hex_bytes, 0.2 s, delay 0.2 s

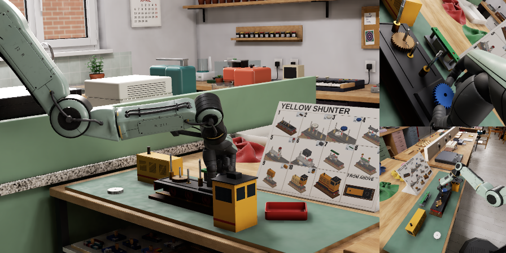R 60 450 1678, 1 100 0, 31 0 95, 25, tips 22 26 129, 22 86 131, 8 54 75, -13 51 67. Camera 532, -1 17 99, 100 4 0

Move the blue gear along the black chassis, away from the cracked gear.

7FF8027B8800800800B667EC7CE8277F383680D8007EC84E8007EE840
